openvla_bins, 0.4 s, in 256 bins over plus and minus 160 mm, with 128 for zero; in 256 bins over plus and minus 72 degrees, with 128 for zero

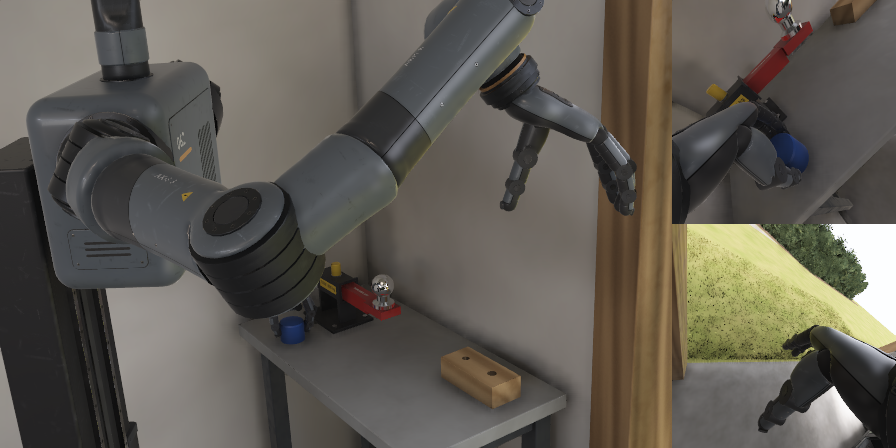R 253 -29 937, 7 94 33, 99 -4 -10, 96, tips 17 -13 122, 29 106 123, 6 107 125, -18 107 121. L -95 227 1860, 7 94 34, -93 18 -30, 47, tips 17 -13 123, 26 -75 125, 6 -76 125, -13 -40 66. Base. Camera 1713, -7 -94 -33

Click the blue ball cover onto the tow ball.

128 128 128 128 128 128 255 128 128 128 128 128 128 128 128 128 128 128 128 127 118 124 128 128 128 82 129 118 122 127 136 126 128 135 125 128 128 126 128 128 128
